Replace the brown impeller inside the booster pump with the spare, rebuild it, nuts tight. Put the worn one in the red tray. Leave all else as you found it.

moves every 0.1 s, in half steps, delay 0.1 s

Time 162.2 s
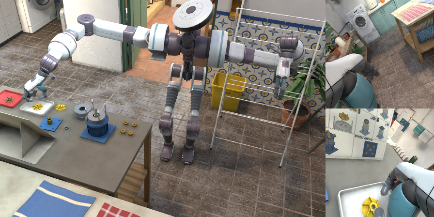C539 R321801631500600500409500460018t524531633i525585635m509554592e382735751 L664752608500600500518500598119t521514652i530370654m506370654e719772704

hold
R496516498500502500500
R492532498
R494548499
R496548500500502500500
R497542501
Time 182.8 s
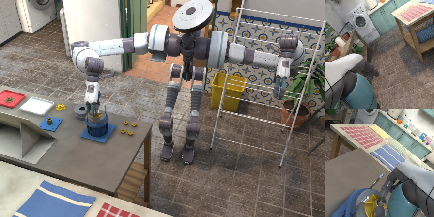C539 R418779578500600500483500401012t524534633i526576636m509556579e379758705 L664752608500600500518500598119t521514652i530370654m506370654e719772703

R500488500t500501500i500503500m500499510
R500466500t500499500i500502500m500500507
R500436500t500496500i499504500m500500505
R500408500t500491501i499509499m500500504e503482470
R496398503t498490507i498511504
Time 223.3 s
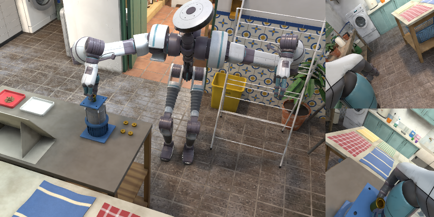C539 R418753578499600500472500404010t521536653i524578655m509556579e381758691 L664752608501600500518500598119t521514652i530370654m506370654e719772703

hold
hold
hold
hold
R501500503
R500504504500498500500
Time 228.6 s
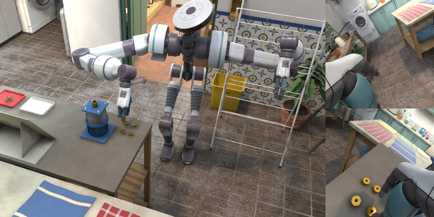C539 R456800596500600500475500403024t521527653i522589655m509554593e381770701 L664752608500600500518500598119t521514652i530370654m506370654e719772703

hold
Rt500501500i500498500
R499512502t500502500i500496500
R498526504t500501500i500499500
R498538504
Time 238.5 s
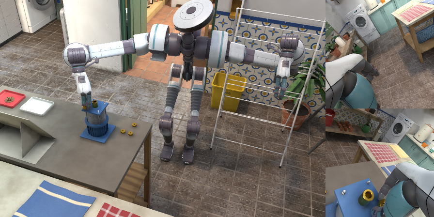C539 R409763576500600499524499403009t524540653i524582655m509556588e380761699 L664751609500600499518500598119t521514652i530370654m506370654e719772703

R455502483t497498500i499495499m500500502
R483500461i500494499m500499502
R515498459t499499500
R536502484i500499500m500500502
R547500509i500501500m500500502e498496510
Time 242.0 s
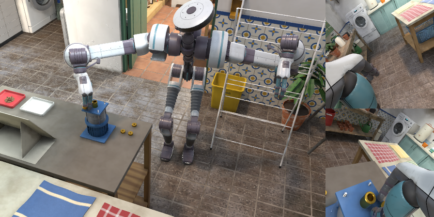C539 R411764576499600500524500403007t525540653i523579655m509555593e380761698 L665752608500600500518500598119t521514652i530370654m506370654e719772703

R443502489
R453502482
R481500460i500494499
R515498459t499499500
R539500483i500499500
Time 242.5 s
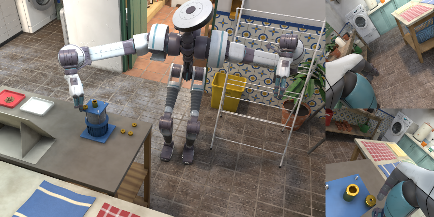C539 R402764570501600500524500403009t522538653i523579655m509555593e381762695 L664751608501600499518500598119t521514652i530370654m506370654e719772703

R549500508
R557500511t506503500i500501500
R547500518t511506500
R524502538t513512499
R501502545t508513498
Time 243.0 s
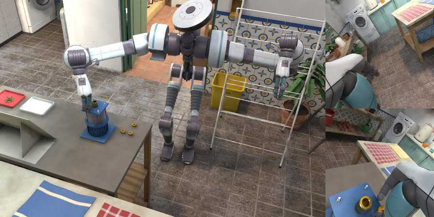C539 R412764573500600500524500403014t521532654i523579655m509555593e382763692 L664751608501600500518500598119t521514652i530370654m506370654e718772703

R493500534t501504500
Rt497499500
hold
hold
hold
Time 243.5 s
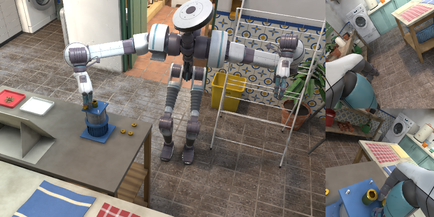C539 R412764578500600500524500403009t522538653i523579655m509555593e380762700 L664752608500600500518500598119t521514652i530370654m506370654e719772703

hold
R497498501
R497498501
hold
hold
hold
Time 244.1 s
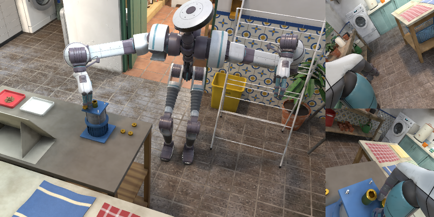C539 R411764578500600500524500403009t522537653i523579655m509555593e380762700 L664752608500600500518500598119t521514652i530370654m506370654e719772703

R481500489e500496496
R464502478
R447502481
R443502490
R463500476i499494499
R497498454i500493499
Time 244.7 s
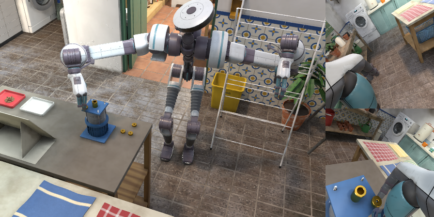C539 R404764574500600500524500403012t522537653i523584655m509555593e380761698 L664752608500600500518500598119t521514652i530370654m506370654e719772703

R529500467i500498500
R546500497
R551500513i500501500
R554500512t508503501i500501500
R536502526t512508500
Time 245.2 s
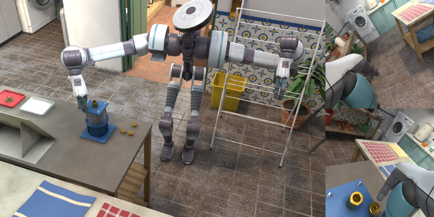C539 R407763571500600500524500403016t513531653i523578655m509555593e382763692 L664752608501600500519500598119t521514652i530370654m506370654e718772703

R509504542t511512499
R476502528500502500500t505508499
R456500504t499501500
R447502490t497498500e499496502
R444502491t496498500e498492504
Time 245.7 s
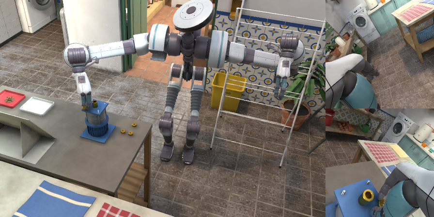C539 R409763576500600499524500403009t525539653i524583656m509555593e380762698 L665751609500600499518500598119t521514652i530370654m506370654e719772703

R468502474i500493499e505500476
R497498454i500493499
R529500467i500498499
R544500496i500501500
R551500513
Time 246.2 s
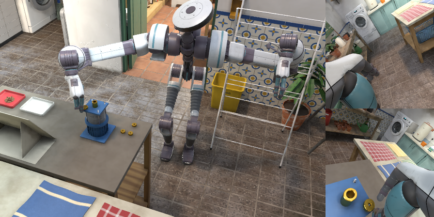C539 R404764569500600500523500403009t519537653i523577655m509555593e382763691 L664752608501600500518500598119t521514652i530370654m506370654e718772703

R556500513t508502501
R538504527t513506500
R511506543t513511499
R476504528
R456498504t499501500
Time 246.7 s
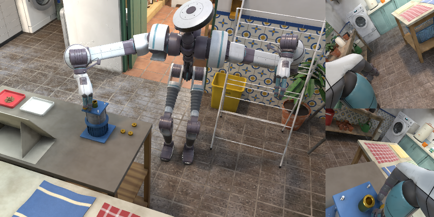C539 R412764575499600500523500403010t523537653i523579655m509555593e381762697 L665752608500600500518500598119t521514652i530370654m506370654e719772703

R448500489t497499500
R443502490
R466504475t498499500i500493499
R497500454i500494499
R530500465i500498499e509504458
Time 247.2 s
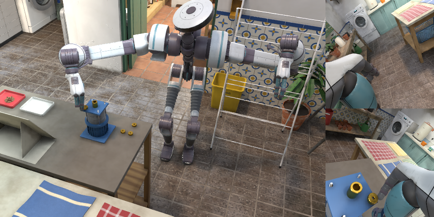C539 R401764574500600500523500403010t522538653i523580655m509555593e381762697 L664752608500600500519500598119t521514652i530370654m506370654e719772703

R544500496i500501500
R550498515
R556500513t508502500
R539502530t514504501
R514506544t517509500
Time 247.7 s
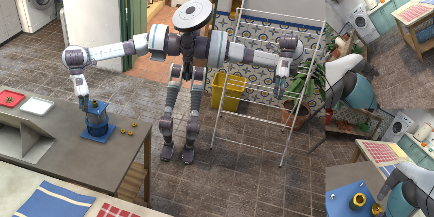C539 R409763572499600500523500403016t509530653i523579655m509555593e382763692 L663751608501600500519500598119t521514652i530370654m506370654e718772703

R479506530t511509499
R457500502t501502500
R448502489t496499500
R443502490
R466502475i500493499
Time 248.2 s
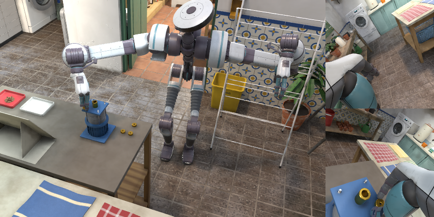C539 R407763575500600500524500403011t525539653i524585656m509555593e380762697 L665752608500600500518500598119t521514652i530370654m506370654e719772704

R497498454
R529500467i500498499
R540500499i500501500
R528502524t502501500
R517504526t508501501
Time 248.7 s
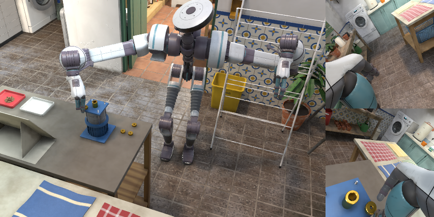C539 R405764570500600500523500403010t515536653i524578654m509555593e382764692 L664752607500600500519500598119t521514652i530370654m506370654e719772703

R508504515t511501501
Rt509503500
R501502498
Rt505505499
Rt504506499
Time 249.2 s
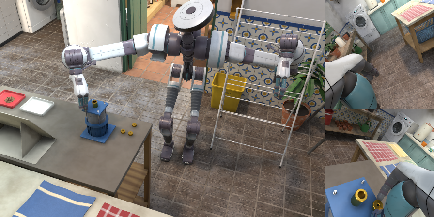C539 R407764573500600500523500403014t522533654i524580655m509555593e381763695 L664752608500600500518500598119t521514652i530370654m506370654e719772703

Rt500504499i500496500
Rt498505499i500496499
Rt499512497i501490497m500500497
Rt501519495i502485495m500499496
R500500500500510500500t502521494i502484495
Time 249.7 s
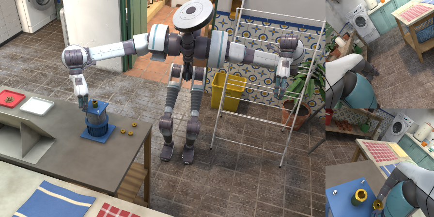C539 R407764573500600500523500403012t521534654i523577655m509555591e381763695 L664752608500600500518500598119t521514652i530370654m506370654e719772703

R500500500500526500500m500500496e497490512
R503500499500542500500m500500496
R503498499500548500500t504520495m500500496
R501500498500538500500m500500496
R501500498499520502500
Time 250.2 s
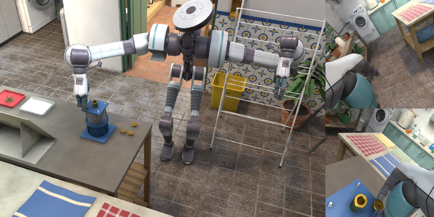C539 R407764573500600500496500400010t518535653i524577654m509554585e381762696 L664752608500600500518500598119t521514652i530370654m506370654e719772703

Rt508520495m500500496
hold
Rm500500497
Rt506515497i501489497
R501498498t502505499i501496499m500500501
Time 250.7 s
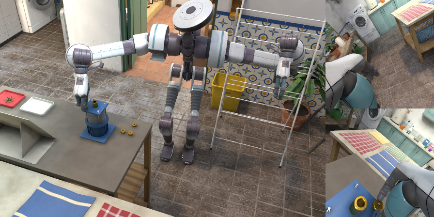C539 R407764573499600500491500400010t518535653i524576654m509554580e381762696 L664752608500600500518500598119t521514652i530370654m506370654e719772703

Rt499500500i500501500
Rt500499500
R500500500i500501500
Rt501500500i500501500
Rt501498500i499503500
Rt502494500i499508500m500500503
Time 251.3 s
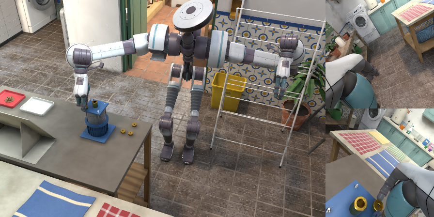C539 R407764573499600500491500400014t517532654i524579655m509554581e381762696 L664752608500600500518500598119t521514652i530370654m506370654e719772703

Rt503493499i498508500m500501505
Rt503497500i499506500m500500505
Rt502500500
Ri500501500m500500503
R501500498m500500503
hold
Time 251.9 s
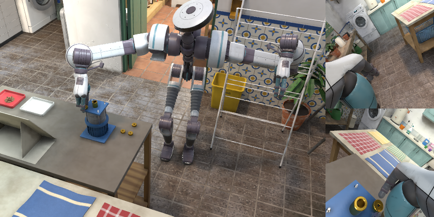C539 R407764573499600500491500400023t521527653i522587655m509554587e381762696 L664752608500600500518500598119t521514652i530370654m506370654e719772703

Rm500500503
Rm500500503
hold
Rm500500502
R500488500
R502468501
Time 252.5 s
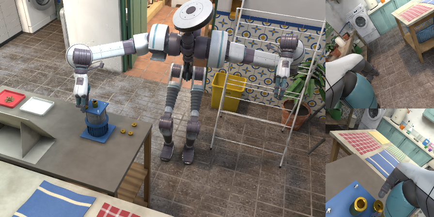C539 R407764573499600500491500400023t521528653i522588655m509554592e381762696 L664752608500600500518500598119t521514652i530370654m506370654e719772703

R510450502500502500500
R525444508500504500500
R550452515500506500500
R577468525500506500500
R595490532500506500500e504494482
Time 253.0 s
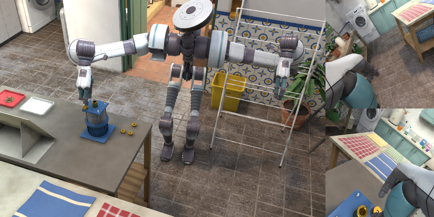C539 R414753575500600500488500401023t521528653i522588655m509554593e382760691 L664752608501600500518500598119t521514652i530370654m506370654e719772703

R604506534500506500500e504498486
R604522534503506499500e505504485
R602534533501506498500
R597548533501506498500
R595554529501506498500
